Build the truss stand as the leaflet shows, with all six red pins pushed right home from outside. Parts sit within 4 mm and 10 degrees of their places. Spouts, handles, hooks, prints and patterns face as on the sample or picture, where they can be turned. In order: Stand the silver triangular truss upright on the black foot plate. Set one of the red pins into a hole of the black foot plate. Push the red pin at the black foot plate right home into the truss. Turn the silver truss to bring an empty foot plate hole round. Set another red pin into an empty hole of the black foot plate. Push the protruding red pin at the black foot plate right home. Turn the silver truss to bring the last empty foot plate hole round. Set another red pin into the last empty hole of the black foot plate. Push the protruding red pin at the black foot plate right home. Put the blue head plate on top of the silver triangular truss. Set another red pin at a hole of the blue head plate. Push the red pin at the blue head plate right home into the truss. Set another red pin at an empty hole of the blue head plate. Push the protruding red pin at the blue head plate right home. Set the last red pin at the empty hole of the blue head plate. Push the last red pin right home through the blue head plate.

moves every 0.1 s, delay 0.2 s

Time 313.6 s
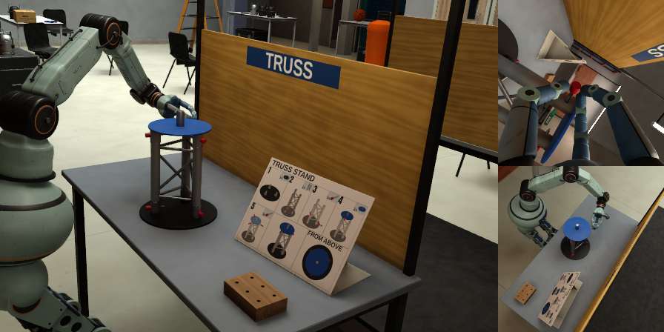C519 R457620699577523441519403486014t500471647i508503648m493504648e386546675

Rt500495501i501501500
Rt500495501i501501500
Rt500495501i501501500m498501500
Rt500495501m499501500
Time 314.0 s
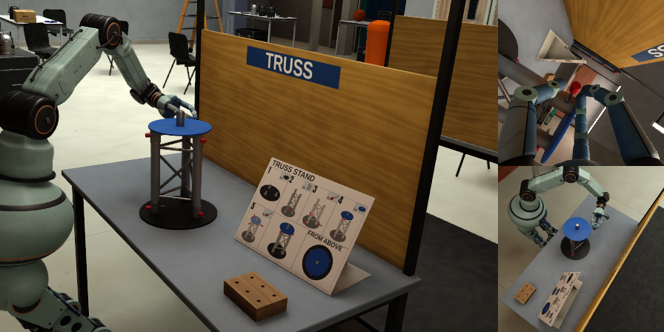C519 R457620699577523441519403486021t500464648i509505648m491505648e386546675

Rt500495501
Rt500495500m500500499
Rt500495500i500500499
Rt500473498i499499499m501499499
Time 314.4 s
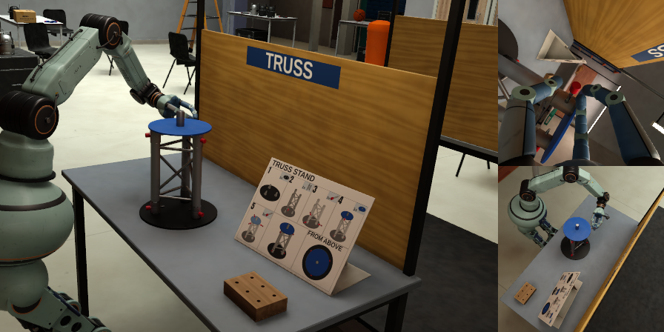C519 R457620699577523441519403486027t500458649i509506648m491506648e386546676

R500499502t500469496
R500498504t500469494
R498497510t500472491
R495496515499499500500t500479492
